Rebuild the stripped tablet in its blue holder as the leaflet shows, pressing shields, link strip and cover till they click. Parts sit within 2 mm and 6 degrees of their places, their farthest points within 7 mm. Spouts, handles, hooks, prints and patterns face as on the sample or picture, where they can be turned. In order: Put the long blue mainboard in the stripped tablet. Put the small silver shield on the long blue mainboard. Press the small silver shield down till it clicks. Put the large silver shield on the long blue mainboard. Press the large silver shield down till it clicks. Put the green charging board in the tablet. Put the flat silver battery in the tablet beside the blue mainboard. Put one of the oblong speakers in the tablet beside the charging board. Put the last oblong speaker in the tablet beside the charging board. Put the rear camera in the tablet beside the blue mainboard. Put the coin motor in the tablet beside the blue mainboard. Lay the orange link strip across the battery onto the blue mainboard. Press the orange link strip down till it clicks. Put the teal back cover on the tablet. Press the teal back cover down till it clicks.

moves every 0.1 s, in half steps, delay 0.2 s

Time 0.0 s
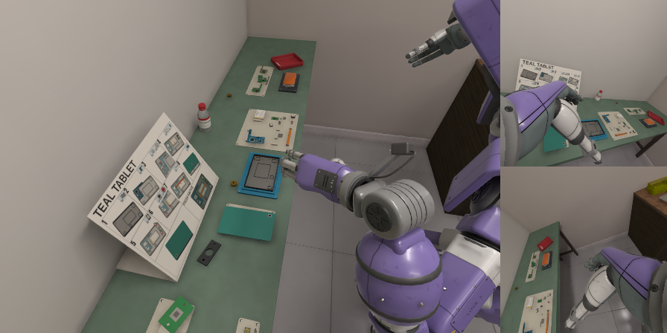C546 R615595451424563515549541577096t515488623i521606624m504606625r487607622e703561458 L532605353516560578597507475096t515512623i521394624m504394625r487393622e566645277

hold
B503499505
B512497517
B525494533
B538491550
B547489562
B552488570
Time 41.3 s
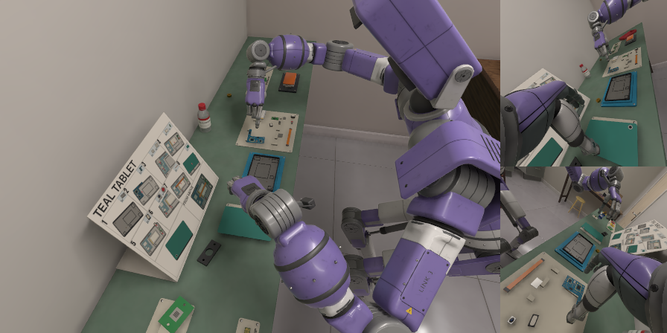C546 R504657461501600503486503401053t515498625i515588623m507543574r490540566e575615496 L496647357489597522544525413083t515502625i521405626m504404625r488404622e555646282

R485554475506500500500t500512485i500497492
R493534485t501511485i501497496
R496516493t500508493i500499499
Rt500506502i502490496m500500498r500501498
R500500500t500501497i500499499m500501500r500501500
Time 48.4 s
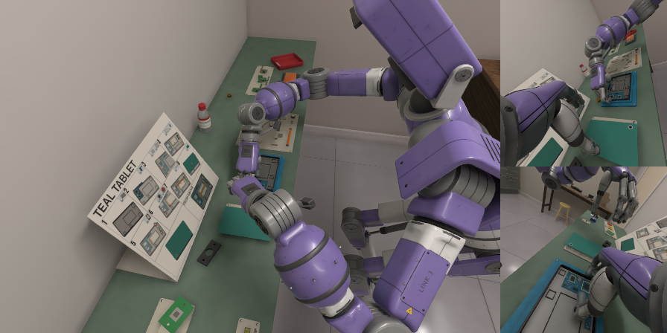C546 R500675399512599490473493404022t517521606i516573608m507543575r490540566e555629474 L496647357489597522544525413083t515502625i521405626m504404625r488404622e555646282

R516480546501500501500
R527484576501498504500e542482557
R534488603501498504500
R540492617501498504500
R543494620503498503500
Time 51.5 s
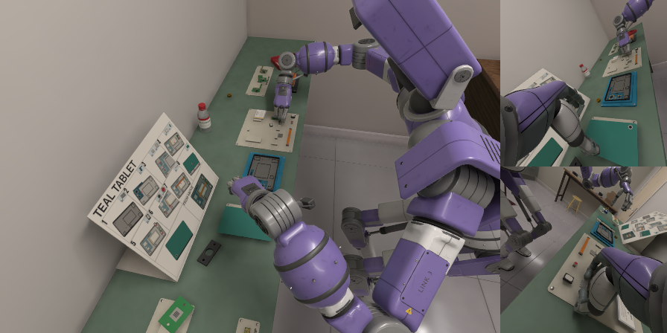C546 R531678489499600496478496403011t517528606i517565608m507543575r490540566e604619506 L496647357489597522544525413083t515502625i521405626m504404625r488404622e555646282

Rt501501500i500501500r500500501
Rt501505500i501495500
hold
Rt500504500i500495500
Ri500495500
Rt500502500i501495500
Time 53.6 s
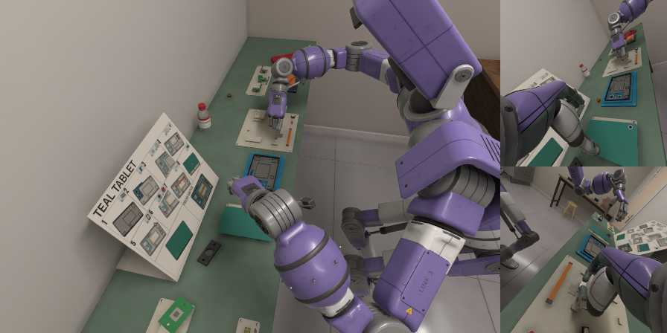C546 R522670457499600491478491403003t518533607i518558608m507544565r490541557e597620504 L496647357489597522544524413083t515502625i521405626m504404625r488404622e555646282

R465498372493500502500m500501499r500501499e432520467
R464500370492500503500e427518460
R464502373492500503500
R464506373493500504500
R466510380494500503500
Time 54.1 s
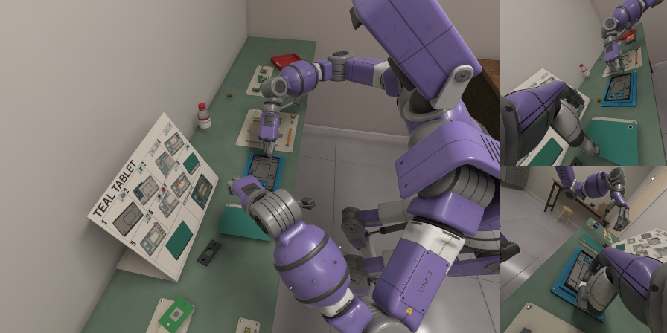C546 R513670425497599485478485404003t518533607i518558608m507545563r490543556e580626497 L496647357489597522544524413083t515502625i521405626m504404625r488404622e555646282

R471512397494500503500e441516446
R479514424496500501500
R485516449496500501500
R491514475
R497510492
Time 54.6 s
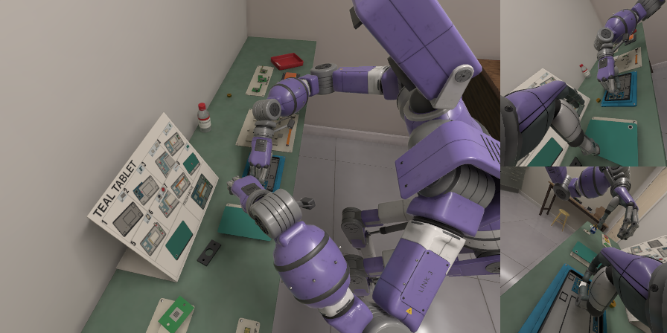C546 R506672398496598481479481404004t518533607i518558608m507545563r490543556e564630483 L496647357489597522544524413083t515502625i521405626m504404625r488404622e555646282

R500506497
R500504500
hold
hold
hold
hold
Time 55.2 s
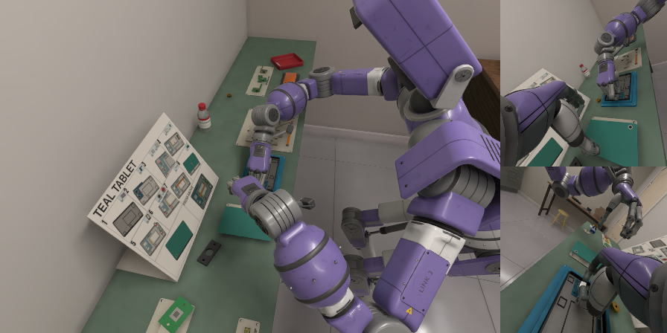C546 R505674396496598480479479404004t518533607i518558608m507545563r490543556e562632481 L496647357489597522544525413083t515502625i521405626m504404625r488404622e555646282

R497502500497492483500
R494504500495486468500
R496504499495488473500
R499504499497496489500
hold
hold
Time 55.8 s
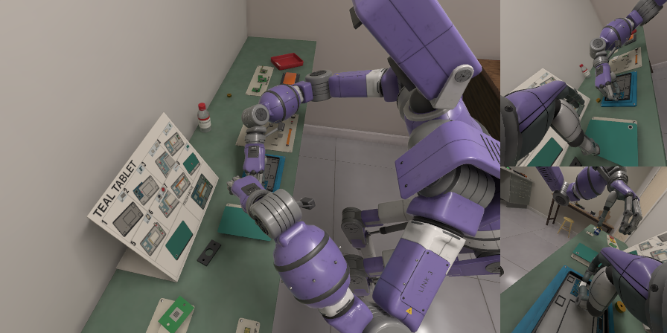C546 R505675396512597478482480404004t518533607i518558608m507545563r490543556e558633476 L496647357489597522544524413083t515502625i521405626m504404625r488404622e555646282

hold
hold
Ri501496498
Rt500501499i500499499
Rt500499500i500501500
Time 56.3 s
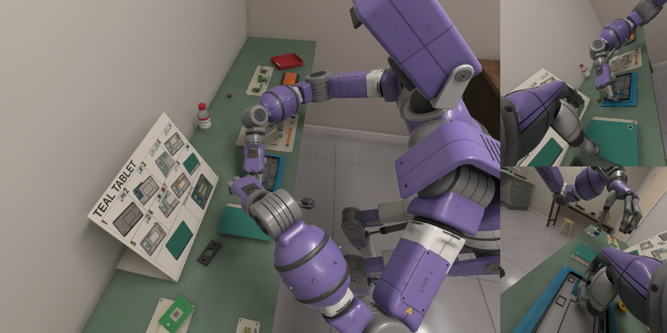C546 R505675396512597477482480404004t518533607i518558608m507545563r490543556e559634475 L496647357489597522544525413083t515502625i521405626m504404625r488404622e555646282

Rt500498500
Rt500497501i500502500
Rt500497500i499505500m500499504r500499504
Rt499499500m500499505r500499505
Rm500499505r500499504
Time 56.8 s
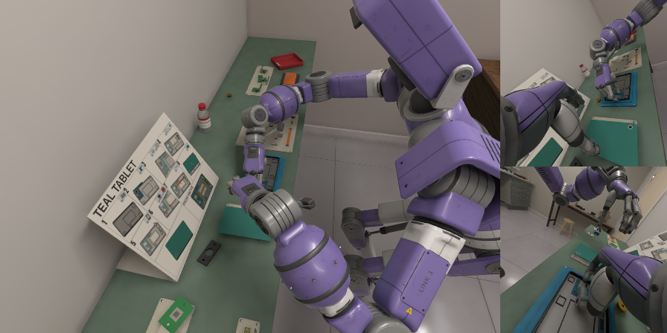C546 R505675396512597477482480404006t518531607i518559608m507545563r490543556e559634476 L496647357489597522544525413083t515502625i521405626m504404625r488404622e555646282

Rr500499502
R500494500
R500486503 L500500503
R503480514m500500502r500500502 L503504517
R509478531504500501500m500500504r500500503 L505508538499502501500
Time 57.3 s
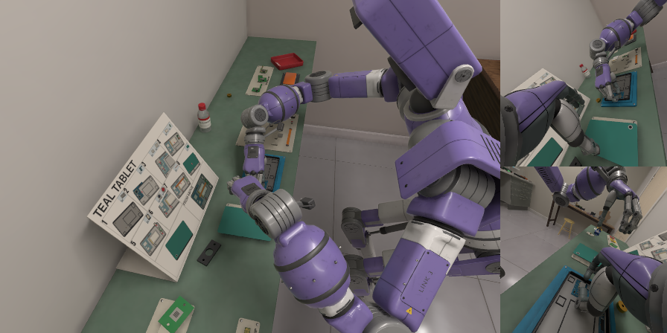C546 R505675396512597477482480404008t517530607i518564608m507544568r490541561e559633476 L496647357489597522544525413083t515502625i521405626m504404625r488404622e555646282

R519480561507502504500m499500504r500499504e530478546 L507514568499506501500
R528484589509502506500m499500503e549474561 L509520592500508500500
R536490610509502506500r500500502e565476568 L510524610503508500500
R539492621511502505500m500500502e575476567 L512528620501508501500
R540498622511502505500e577478561 L513532621501508501500
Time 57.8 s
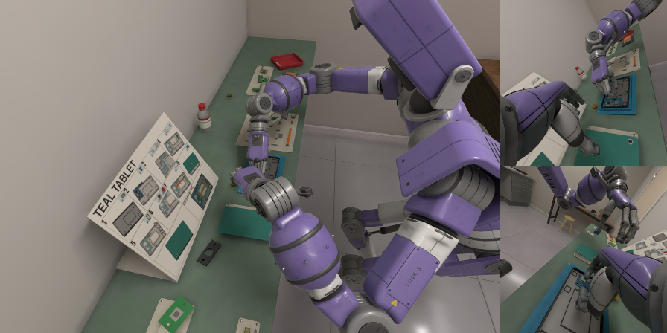C546 R510670411509598482481484403008t517530607i518564608m506544573r490540565e568628488 L498650372490597522540524412083t515502625i521405626m504404625r488404622e547651293

R540502622511502505500e579478554 L513534619501508501500
R540506622511502505500e581478548 L512536606501508501500
R539506618511502505500e577478538 L510534585501506501500
R536508610510502504500e568480530 L507532559
R530510593510502504500e557484522 L505524532500502500500
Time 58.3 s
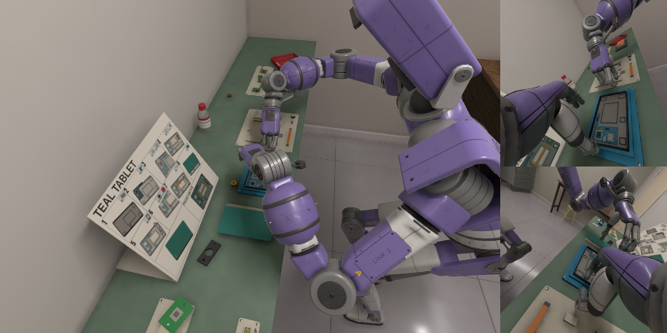C546 R518670439503599490480491402008t517530607i518564608m506544574r490540566e584623499 L500658399491597524534525410083t515502625i521405626m504404625r488404622e541657311

R521512565e540490513 L500514511500502500500
R512510537504502501500
R506508517
L500500500
hold
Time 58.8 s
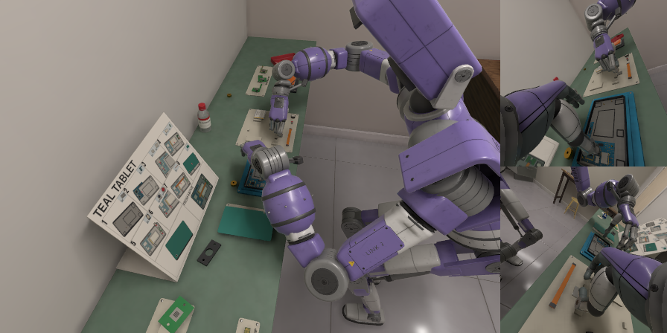C546 R525672460500600497478497402008t517530607i518564608m506544574r490540566e598620505 L501663408491597524532525409083t515502625i521405626m504404625r488404622e541660317

hold
R499508499t500495500i500504499 L500510500
R499516499 L500520500
R500522500t500497500 L500524500
R500522500 L500522500
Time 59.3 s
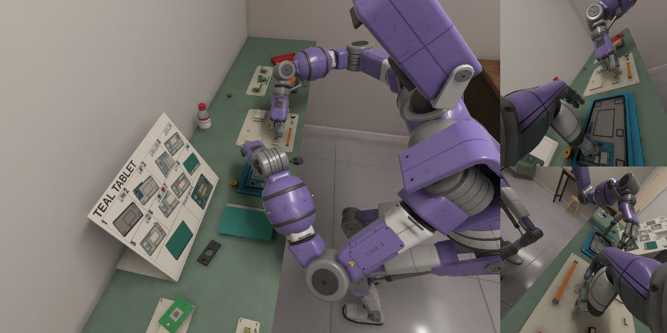C546 R525674461500600497478497402014t517527607i518567608m506544574r490540566e597620505 L501665408491597524532525409083t515502625i521405626m504404625r488404622e542660317

R500520500 L499522499
R500514500 L499522499
R500508500 L500526500
L500534500
L500538500
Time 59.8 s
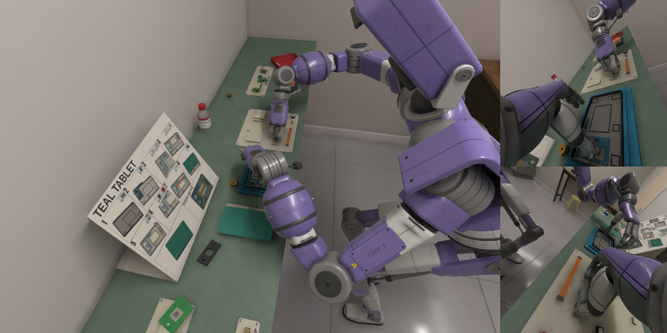C546 R525678461500600497478497402015t517526607i518568607m506544574r490540566e597622504 L501668408491597524532525409083t516502625i521405626m504404625r488404622e543661316

L500540500t499500500
L500540500
hold
Lt499501500
Lt499502500
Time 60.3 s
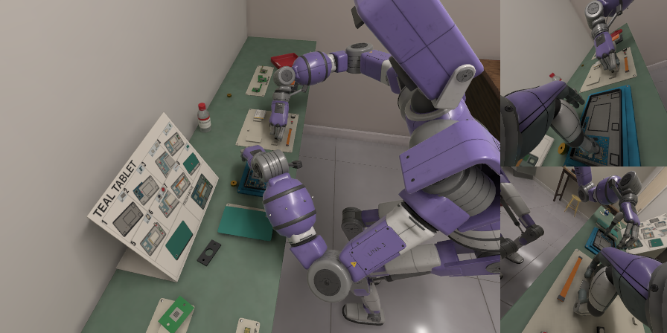C546 R526678461500600497478497402015t517526607i518568607m506544574r490540566e597622504 L501669408492597521533523408082t516501625i521405626m504404625r488404622e543661317

Rt500499499 Lt498502500
hold
R496502501 Lt498503500
Lt498503499
R494502500
Rt500500501
Lt499503500
hold
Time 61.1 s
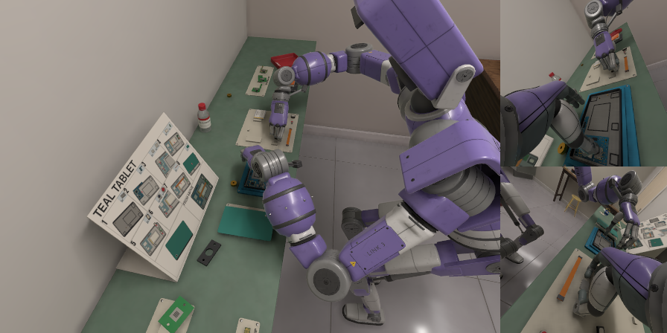C546 R525678461500600497478497402015t517525606i518568607m506544574r490540566e597622504 L501669408492597521533522408082t515502624i521405626m504404625r488404622e542661317

Rt500505500i500495500
hold
Ri500495500 Lt499504500
Rt500502500i500495500
Ri501495500
Ri500498500
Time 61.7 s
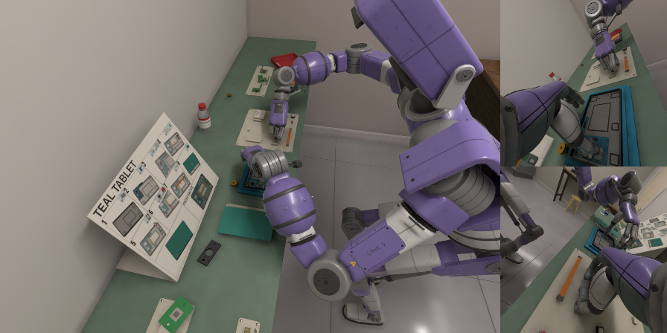C546 R525678461500600497478497402008t517530606i518563608m506544574r490540566e597622504 L501669408492597521533522408082t515502624i521405626m504404625r488404622e542661317

Rt500500499i500498499m500500499
Rt500503498i500497498m500500497r500500497
R497498500 L500534500
R497490500t501505498i501494498m500500497r500500497 L500524500
R494480494m500500497r500500497 L500508500
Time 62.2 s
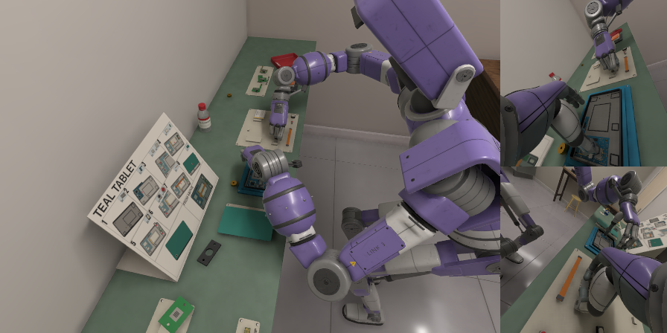C546 R525678461500600497478497402007t517530606i518562608m506544572r490540564e597622504 L501669408492597521533522408082t515502625i521405626m504404625r488404622e542661317

R490474482499500501500t500504498m500500497 L500488500
R478474457496500501500i501494497m500500497r500500497 L500470492t499504499
R468476427496500501500 L500460480507498501500t500501500
R457480403494500500500m500500497r500501497e436508477 L496464458504496501500t501498500
R450484388493500502500e425510469 L492462428501494501500t501497500
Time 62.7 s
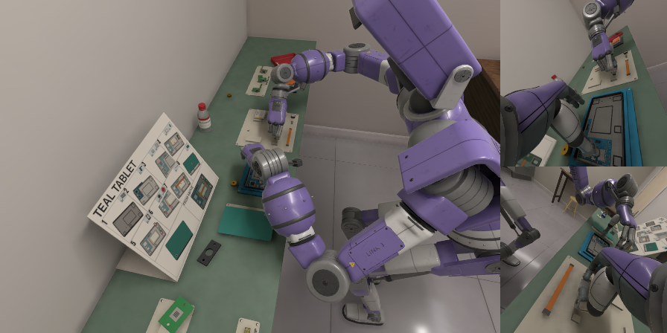C546 R522673455499600496478496403007t518530607i518562609m506544568r490541560e595622504 L501665407492597523532524409086t514505624i521405626m504404625r488404622e542660317

R447490379492500503500m500500497r500501498e420516459 L490460398500492500500
R446494378492500503500e421522452 L488458383499492499500t500499500
R447498379492500503500m500501498r500501498e420520445 L490462379499492499500
R446504381493500502500e420520436 L489464376499490499500
R449508386493500502500e425516433 L490468381499490499500
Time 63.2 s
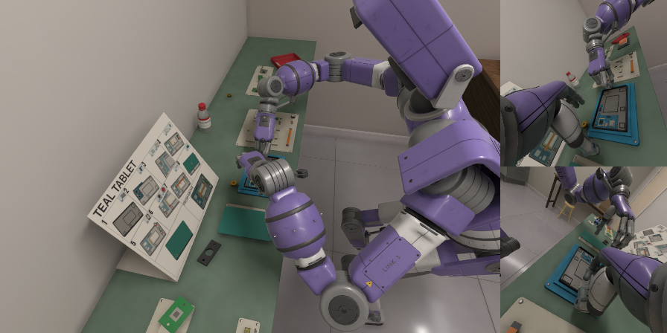C546 R509670426498599490478490403007t518530607i518562609m506544564r490542557e577625495 L499655385490597523538525411083t515502624i521405626m504404625r488404622e545655302

R457512400493500502500 L490472396499492499500
R468516424494502503500 L492480420499494499500
R478520454 L493488446
R488518478497500503500 L497494469500498500500
R496512493499500501500 L498498487
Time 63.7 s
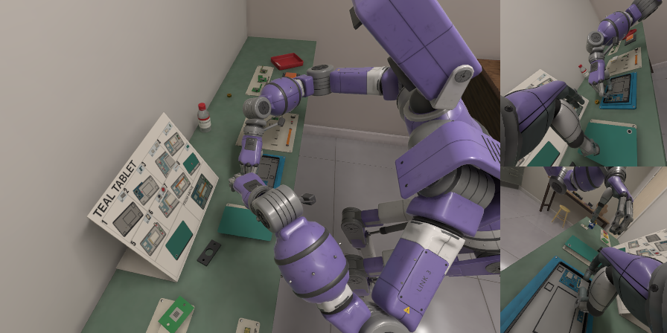C546 R498672401497599485478484404008t518530607i518562609m506545563r490543555e560629479 L497648359489597522544524414083t515502624i521405626m504404625r488404622e554646282

hold
hold
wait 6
R503500500
hold
hold
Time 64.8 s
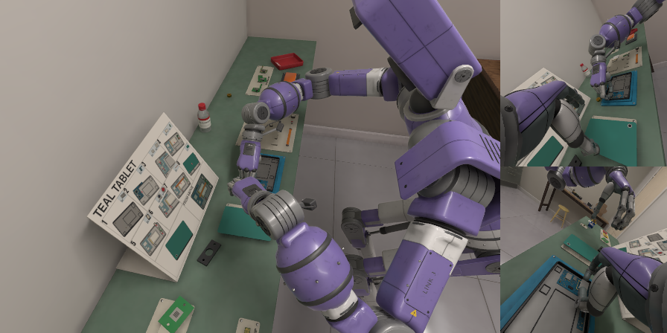C546 R497674399496599484478484404008t518530607i518562609m506545563r490543555e558631477 L497647356489597522544525414083t515502624i521405626m504404625r488404622e556645280

hold
R501502499500496492500
R503502497503492483500
R501504499503494486500
R501504499
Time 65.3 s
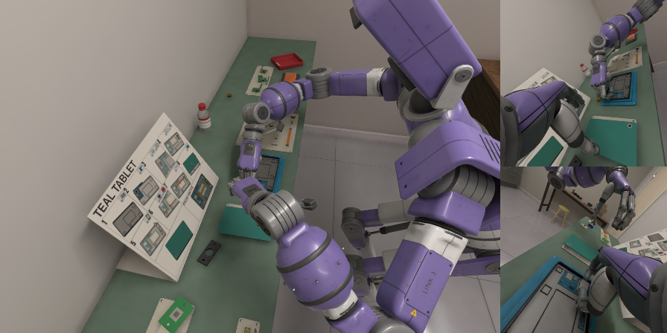C546 R498674399498599484479484404008t518530607i518562609m506545563r490543555e558631476 L497647356489597522544525414083t515502624i521405626m504404625r488404622e556645280

hold
R500502500
hold
hold
hold
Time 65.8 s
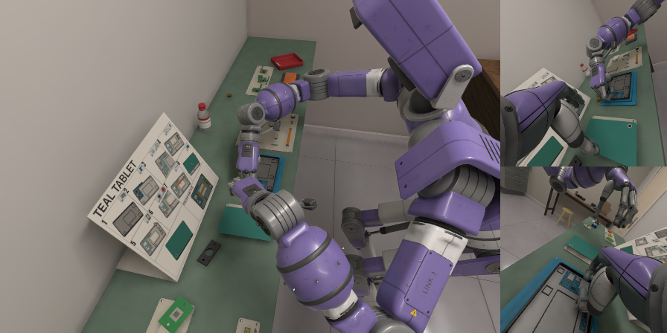C546 R499675399505599485480487403008t518530607i518562609m506545563r490543555e556631474 L497647356489597522544525414083t515502624i521405626m504404625r488404622e556645280

hold
R499500499
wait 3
Rt500502499i501497498
Rt500500499i500499500
Rt500499500i500501500
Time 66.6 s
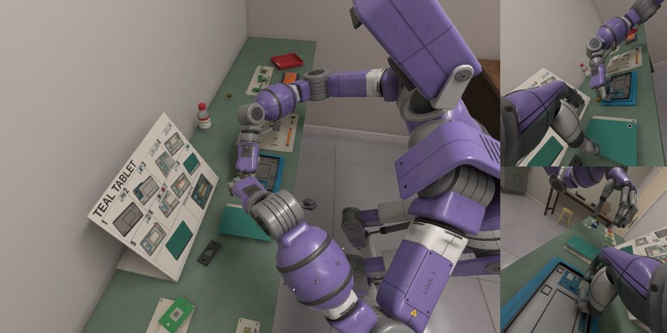C546 R498675399505599485480487403008t518530607i518561609m506545563r490543555e556631474 L497647356489597522544525414083t515502624i521405626m504404625r488404622e556645280

Rt500498500i500502500
Rt500497501i500503500
Rt500497500i499504500m500500501r500500501
Rt500499500
Ri499503500
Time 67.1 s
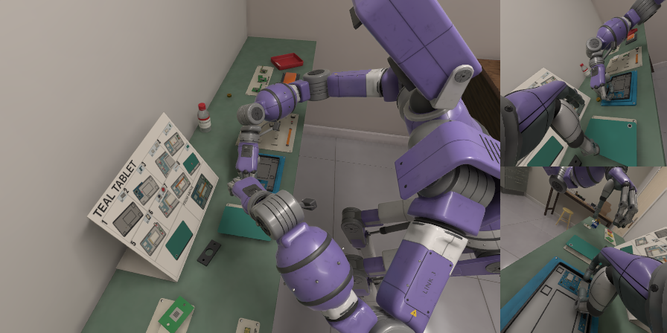C546 R498675398505599485480486403010t518528607i518563608m506545563r490543555e556631474 L497647356489597522544525414083t515502624i521405626m504404625r488404622e556645280

R500496500
R500490500
R503484508m500499502r500499502 L499502510
R506482523m500499505r500499505 L498506528500502500500e483514523
R512482548501500501500t499500499i500499499m500500506r500499505 L498510557500504500500
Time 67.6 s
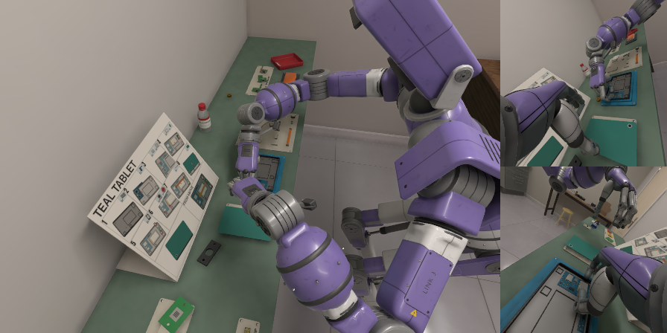C546 R498674398505599485480486403013t518527607i517567608m506545564r490543556e556631474 L497647356489597522544525414083t515502624i521405626m504404625r488404622e556645280

R520484577504502501500m500500506r500499506e538482550 L494516586500506500500
R526488603504502501500m500500505r500499505e552482561 L495522609500508500500
R529490617504502501500e560482564 L494526625501510501500
R530494624504502501500m500500502e566486561 L494530630501510501500
R532498623504502501500e566486553 L494532630501510501500
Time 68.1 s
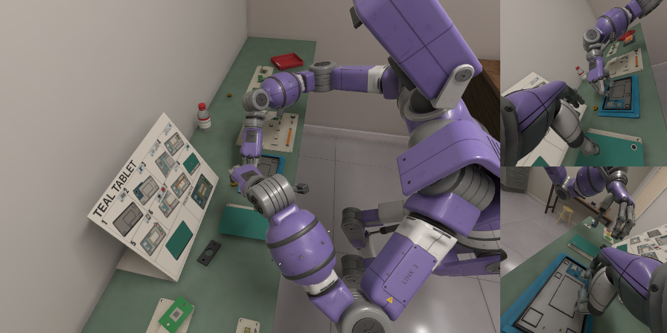C546 R502670413504599487479488403013t517527606i517566608m506544572r490541564e563627484 L496650372490597522541524412083t515502624i521404626m504404625r488404622e548649292

R533500624504502501500e566486547 L495536623501508501500
R532502623506502500500e561484540 L495536603501506501500
R532502625506502500500e559484534 L497534578501506501500
R532502623504502501500e553484529 L497528547501504501500
R532504623504502501500 L498520523
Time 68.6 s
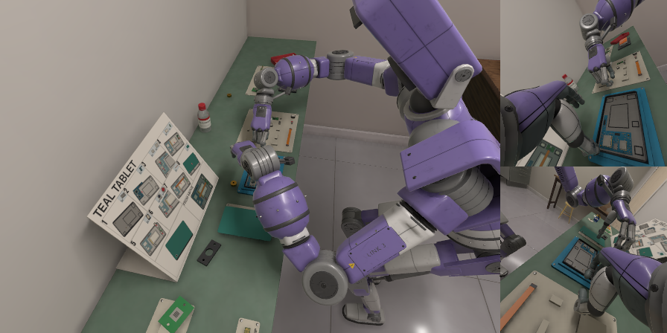C546 R510670445502600491478492403013t517527606i517566607m506544574r490540566e580624497 L494659404491597523534525409083t515502624i521404626m504404625r488404622e538656316

R532508623506502500500
R529508614506502500500
R526510603504502501500
R520510577504500501500
R514510552
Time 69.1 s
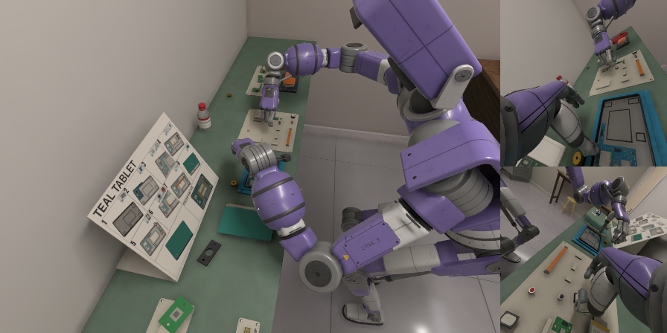C546 R518671476500600495476495403013t517527606i517566607m506544574r490540566e593621503 L494663410491597524532526409083t515502624i521405626m504404625r488404622e538657321

R506508528503500500500 L500500500
R503504511
hold
hold
hold
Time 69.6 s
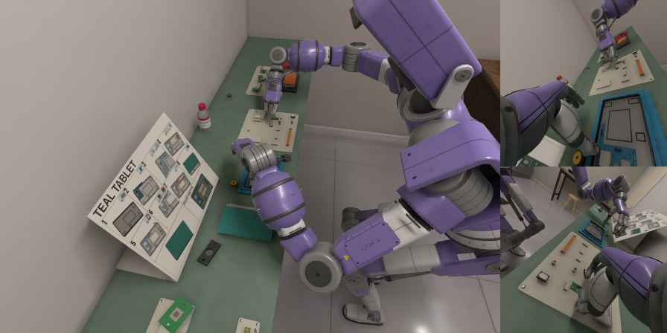C546 R521673489499600497476497403013t517527606i517566607m506544574r490540566e595620504 L494663410491597524532526409083t515502624i521405626m504404625r488404622e538657320

R500510500 L500510500
R500520500 L500520500
R500528500e496502499 L500524500
R499528499 L500524500
R500522500 L500522500
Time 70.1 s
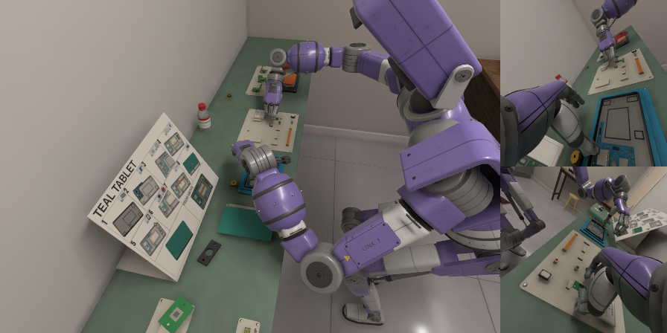C546 R521675489500600497476497403013t517527606i517566607m506544574r490540566e595621504 L494666410491597524532526409083t515502624i521405626m504404625r488404622e539658320

R500518500 L500522500
R499512501 L500526500
L499534501
Ri500500501 L499538501
L499542501
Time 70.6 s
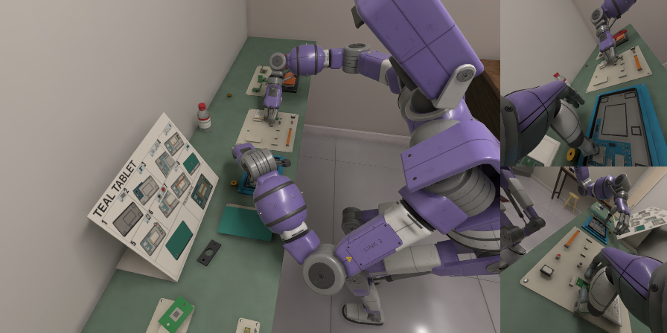C546 R521679489499600497476497403012t517528605i517566607m506544574r490540566e594622503 L494668410491597524532525409082t515502624i521405626m504404625r488404622e540659320

hold
Rt501500502
Lt500501501
hold
Rt500502502i500498501
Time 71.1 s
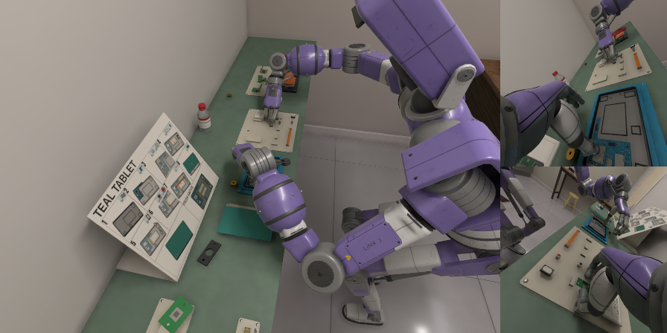C546 R521679489499600497476497403012t517528605i518566607m506544574r490540566e594622503 L494669410492597521532523408082t515501624i521405626m504404625r488404622e539658321

Rt500504501i500495501 Lt500502500
R500512500
Ri500495500
Rt501502500i501495500
Rt501502501
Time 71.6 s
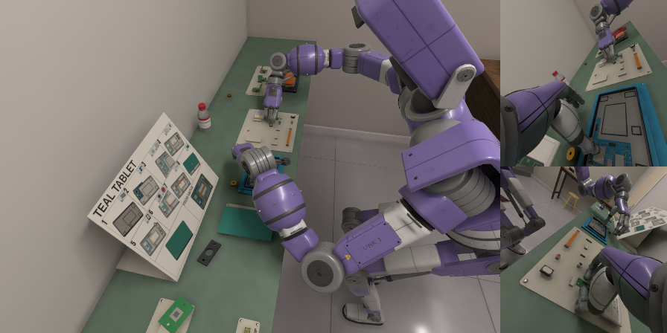C546 R521678488499600497476497403006t517531606i518561607m506544574r490540566e594622503 L494669410492597521533523408082t515501625i521405626m504404625r488404622e539658321

Rt501498500i500500501
Rt500501499i500498499m500500499r500500499 Lt499503499
Rt500503499i500497498m500500497r500500497
Rt501503500
Ri501496499m500500497r500500497
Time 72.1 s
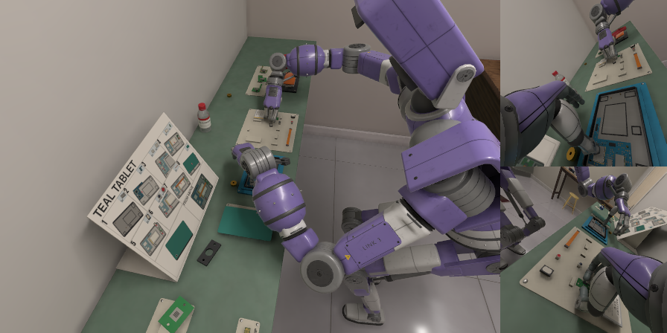C546 R521679488499600497476497403005t517532605i518560607m506544573r490540564e594622503 L494669410492597521533523408082t515502624i521405626m504404625r488404622e539658321

Rm500500497r500500497
hold
R500510500m500500497r500500497
R500500500
R499488499t500502499m500500497r500501497
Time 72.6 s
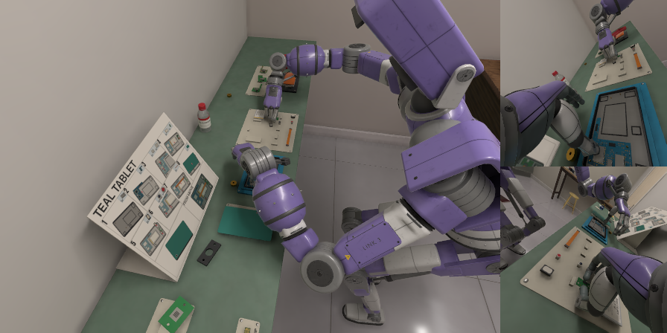C546 R521679489499600497476497403004t517533606i519561607m506544568r490540560e594622503 L494669410492597521533523408083t515502624i521405626m504404625r488404622e539658321

R496478487501500499500t500503499i500494498m500500497 L500530497
R491472472504500499500t500504498m500500497r500501498 L500518497
R486474442507500498500m500501498r500501499 L499498499t499503500
R482476413510500498500m500501498r500501499 L500478497
R478480390511498497500i501494497r500501499 L501464487
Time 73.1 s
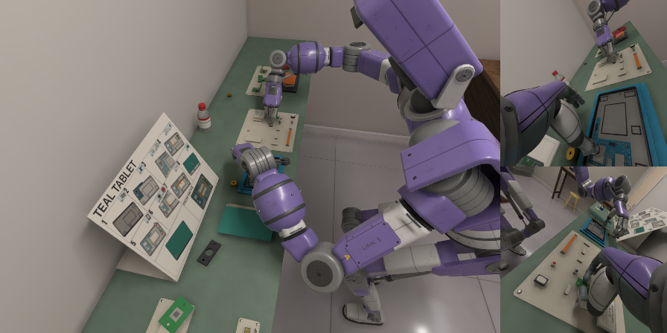C546 R520674485500600499476499403004t518532607i518560608m506544564r490542557e595621504 L494669410492597521532523408082t515501624i521405626m504404625r488404622e539658321

R478484382511498497500e457496487 L502462469504498501500t500499500
R478490376511498497500 L505462438503496500500t501498500
R477494374513500498500 L506460408500494500500
R477500374513500498500 L505460385500492500500
R477504377511498497500e420504456 L506460373499490499500
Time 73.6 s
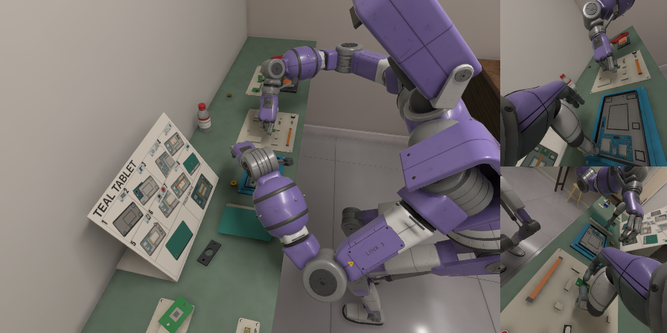C546 R515670457502600509477510403005t518532607i518560608m506545562r490543556e587620501 L494660401491597524534526409083t515503624i521404625m504404625r488404622e539656315

R480508391511498497500 L506464367499490499500
R483512408510500498500 L508466368499490499500
R489516439507500498500 L507470384499492499500
R494518463 L507476401499494499500e547470434
R497514486 L503484428499496499500
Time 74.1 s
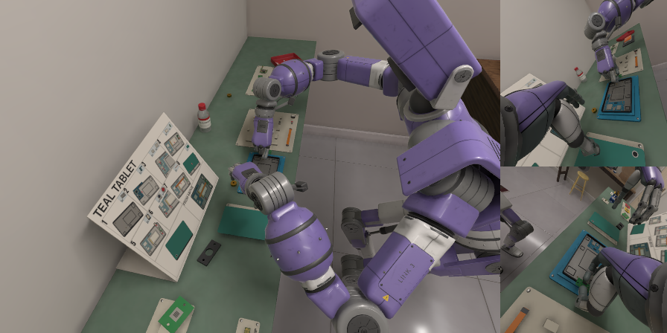C546 R510672429505598520478521405005t518532607i518560608m506545562r490543556e567622489 L496650367489597522542525413083t515503624i521404625m504404625r488404622e551648287

R499510496 L502490455
L500496477499498499500
hold
hold
hold
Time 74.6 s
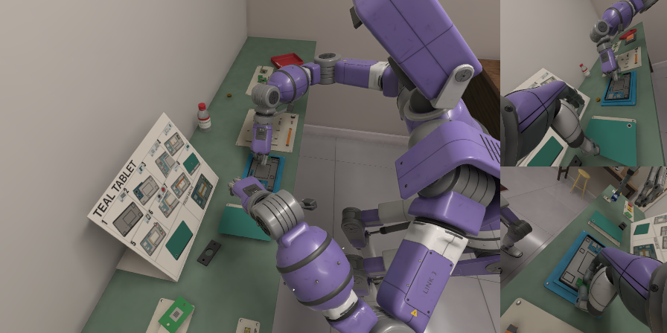C546 R510674427505598520478521405005t518532607i518560608m506545562r490543555e566623488 L497647356489597521544524414083t515503624i521404626m504404625r488404622e556644280

hold
R500502500501494499500
R500506500501488499500
R499508499500490500500
R500508500
R500506500
hold
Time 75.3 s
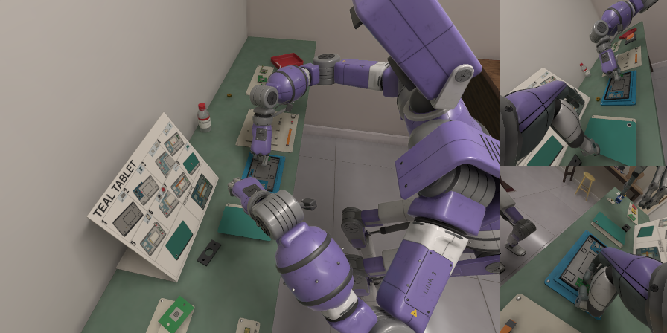C546 R509675427504598521484521404005t518532607i518560608m506545562r490543556e565623487 L497647356489597521544524414083t515503624i521404626m504404625r488404622e556644280

Rt499504497
hold
Rt499503498i501496498
Rt500501499i500498499
Rt501499500i500501500
